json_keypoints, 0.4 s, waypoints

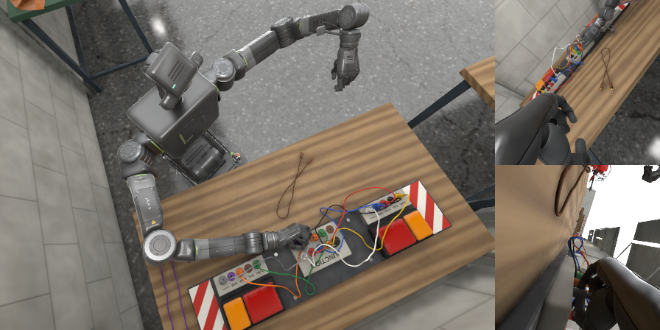R 713 -43 883, 93 16 -34, -12 98 14, 0, tips 14 40 105, 18 62 107, 6 45 63, -11 43 56, -22 42 51. L 417 473 1042, 0 0 -100, -70 71 0, 15, tips 17 -25 106, 17 -68 108, 6 -43 75, -10 -40 66, -21 -39 60. Base. Camera 552 -159 1781, -23 21 -95, 76 65 -4
{"right": {"points": [602.0, -62.5, 924.1, 714.4, -52.5, 882.1, 711.9, -32.9, 884.9], "thumb": [13.9, 40.0, 104.9], "index": [18.0, 61.6, 107.4], "middle": [6.5, 44.9, 62.6], "ring": [-10.5, 43.1, 56.1], "little": [-22.1, 41.7, 51.2]}, "left": {"points": [417.3, 473.3, 1162.0, 404.7, 485.5, 1042.0, 429.5, 460.2, 1042.1], "thumb": [17.2, -25.5, 106.4], "index": [17.4, -68.4, 107.7], "middle": [6.3, -43.5, 74.6], "ring": [-10.0, -40.1, 66.1], "little": [-21.5, -38.9, 60.0]}, "base": [0.0, 0.0, 0.000]}

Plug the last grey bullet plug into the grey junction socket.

{"right": {"points": [601.1, -56.7, 922.9, 714.3, -51.3, 882.3, 711.8, -31.4, 882.8], "thumb": [21.9, 63.7, 86.3], "index": [24.2, 34.8, 88.5], "middle": [6.5, 44.4, 63.2], "ring": [-10.7, 43.5, 55.9], "little": [-21.4, 40.8, 52.0]}, "left": {"points": [419.1, 473.1, 1161.8, 406.3, 485.5, 1041.8, 431.2, 460.1, 1041.8], "thumb": [17.2, -26.3, 106.0], "index": [17.3, -68.5, 107.7], "middle": [6.3, -43.9, 74.6], "ring": [-10.1, -40.1, 66.5], "little": [-21.0, -38.3, 59.6]}}
